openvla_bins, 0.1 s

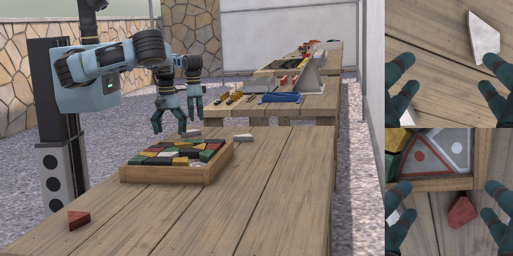R -82 8 1758, 7 98 20, -93 -1 37, 78, tips 19 -47 131, 19 47 131, -19 47 131, -19 -48 131. L 14 -51 1985, 6 98 19, -8 -18 98, 73, tips 19 44 131, 19 -44 131, -19 -44 131, -19 45 131. Base. Camera 464, -7 -98 -21

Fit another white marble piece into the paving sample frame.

128 131 142 128 128 128 179 128 128 128 128 128 128 128 128 128 128 128 128 126 129 138 128 105 123 167 128 128 128 128 128 128 128 128 128 128 128 128 128 128 128
